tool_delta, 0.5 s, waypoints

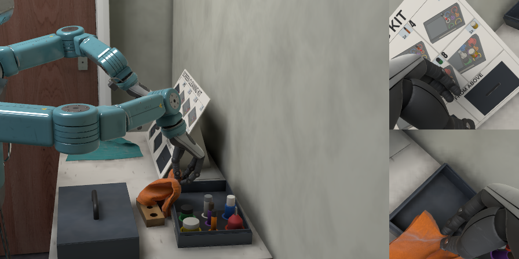R -18 582 1281, -25 97 -4, 96 25 14, 0, tips 14 37 125, 22 50 125, 4 50 126. L -128 527 1553, 0 100 0, -99 0 -14, 39, tips 15 -20 125, 21 -74 125, 4 -74 125. Base. Camera 665, 1 33 95, 100 -3 0

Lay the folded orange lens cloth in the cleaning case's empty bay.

R499579521500500500500t503520493i498489495m501494497 L500499500500500500501t500501499i500500500m500500500 B500500500
